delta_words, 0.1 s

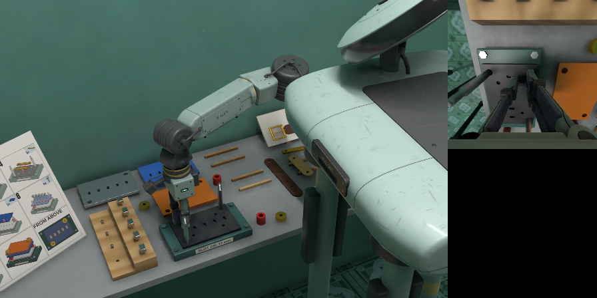R -147 944 1073, 1 100 -2, -40 2 91, 15. Base. Camera 1774, -3 57 82, 100 5 0

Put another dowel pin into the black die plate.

R left 2 up 16 near 1 B500500500
